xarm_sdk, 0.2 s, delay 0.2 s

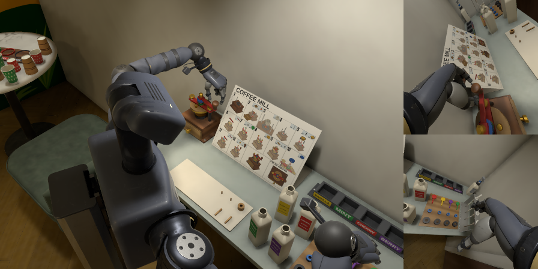R 441 -329 1140, 0 0 -100, 100 0 0, 96, tips 15 -12 123, 21 106 124, 4 106 125, -13 107 122, -28 104 102. L 490 494 1026, 0 1 -100, -58 82 0, 25, tips 15 -19 124, 15 -74 126, 6 -43 74, -10 -41 65, -22 -39 59. Base. Camera -23 -544 1939, 28 66 -70, 91 -41 -1
right.set_servo_cartesian([440.6, -329.2, 1140.1, -180.0, 0.0, 90.0])
right.set_gripper_position(850)
right.move_thumb(14.9, -12.0, 123.1)
right.move_index(21.1, 105.6, 124.2)
right.move_middle(3.9, 106.3, 125.3)
right.move_ring(-12.5, 106.7, 121.6)
right.move_little(-28.1, 104.4, 102.2)
left.set_servo_cartesian([490.5, 493.8, 1025.7, 179.8, 0.2, -144.8])
left.set_gripper_position(219)
left.move_thumb(14.5, -19.0, 124.3)
left.move_index(15.3, -74.5, 125.8)
left.move_middle(6.2, -43.2, 73.9)
left.move_ring(-9.6, -40.5, 65.4)
left.move_little(-21.6, -39.2, 59.3)
base.move(0.0, 0.0, 0.0)

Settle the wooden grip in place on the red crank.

right.set_servo_cartesian([440.6, -329.1, 1140.1, -180.0, -0.1, 90.0])
left.set_servo_cartesian([490.0, 493.0, 1021.1, 176.8, 0.9, -145.3])
left.move_thumb(14.6, -19.3, 124.4)
left.move_index(15.2, -74.2, 125.7)
left.move_middle(6.2, -43.3, 74.2)
left.move_ring(-9.6, -40.6, 65.6)
left.move_little(-21.6, -39.5, 58.9)
